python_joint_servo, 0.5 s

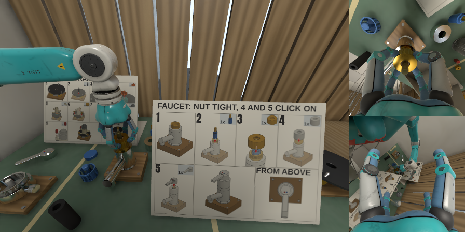R joints 57 45 -9 117 123 -82 58, 324 -105 559, -23 87 -43, 93 33 18, 126, tips 0 -73 123, 72 0 123, 0 72 123, -72 0 123. L joints 37 56 -51 116 -117 90 76, 377 271 141, 1 0 -100, 96 28 1, 38, tips 0 26 123, 31 0 123, 0 -26 122, -22 0 122. Torso joints 579. Base. Camera 162 29 395, 80 28 -52, 33 -94 0
right.servo_j([1.000, 0.787, -0.161, 2.045, 2.150, -1.427, 1.018])
right.gripper.move(0.126)
right.move_thumb(0.000, -0.073, 0.123)
right.move_index(0.072, 0.000, 0.123)
right.move_middle(0.000, 0.072, 0.123)
right.move_ring(-0.072, 0.000, 0.123)
left.servo_j([0.648, 0.969, -0.890, 2.018, -2.050, 1.574, 1.319])
left.gripper.move(0.038)
left.move_thumb(0.000, 0.026, 0.123)
left.move_index(0.031, 0.000, 0.123)
left.move_middle(0.000, -0.026, 0.122)
left.move_ring(-0.022, 0.000, 0.122)
torso.move(0.579)
base.move(0.000, 0.000, 0.000)

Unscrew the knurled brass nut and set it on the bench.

right.servo_j([0.999, 0.787, -0.161, 2.046, 2.150, -1.426, 1.019])
left.servo_j([0.532, 0.878, -0.712, 2.021, -2.123, 1.714, 2.360])
left.gripper.move(0.024)
left.move_thumb(0.000, -0.007, 0.100)
left.move_index(-0.016, 0.000, 0.088)
left.move_middle(0.000, 0.015, 0.092)
left.move_ring(0.020, 0.000, 0.088)
